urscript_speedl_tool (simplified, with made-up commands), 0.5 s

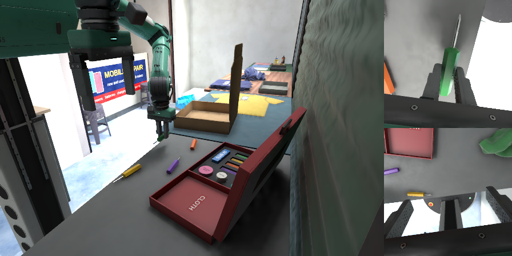R -163 112 422, 0 100 0, -36 0 -93, 110. L -126 389 818, 1 100 1, -91 0 42, 20. Base. Camera 448, 0 40 92, 100 1 0

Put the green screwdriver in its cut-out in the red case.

right: speedl(in_tool([0.000, 0.000, 0.000, 0.00, 0.00, 0.00]), a=5)
right: rq_move(0)
left: speedl(in_tool([-0.023, -0.198, -0.070, 0.00, 0.00, -0.78]), a=5)
left: rq_move(228)
set_base([0.000, 0.000, 0.000])
